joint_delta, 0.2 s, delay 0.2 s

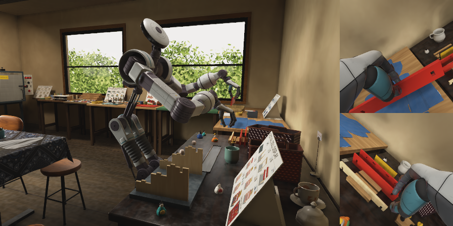R joints 81 22 -79 111 21 -81 68, 649 140 163, 9 4 -99, 96 28 10, 21, tips 21 37 153, 30 79 155, 6 79 154. L joints 34 64 13 101 64 -79 4, 653 619 333, 0 0 -100, -100 1 0, 3, tips 21 -45 153, 30 -68 154, 5 -69 154. Torso joints 468. Base. Camera 802 -1536 496, -34 93 -15, 94 34 1

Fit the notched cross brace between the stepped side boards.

R483353482352424434591499t500500500m500500500 L499500501500500501500497t502485495i500509497m500505498
